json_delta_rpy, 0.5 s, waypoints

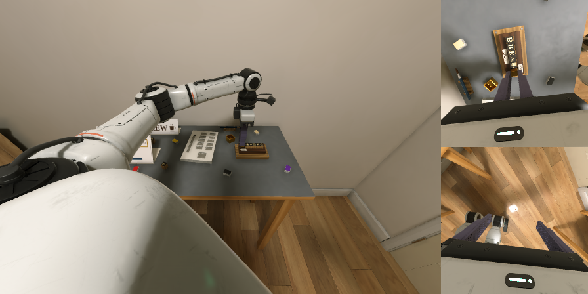R 360 -270 947, 0 0 -100, 0 -100 0, 128. L 554 350 850, 0 0 -100, -71 -71 0, 19. Head 45 41. Camera 130 59 1261, 53 53 -66, 71 -71 0

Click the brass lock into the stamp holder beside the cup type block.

{"right": {"position": {"x": -0.1, "y": 0.0, "z": -0.1}}, "left": {"position": {"x": 3.7, "y": -3.0, "z": -3.7}, "rotation": {"roll": 0.0, "pitch": 0.0, "yaw": -0.5}, "grip": 0.00}}
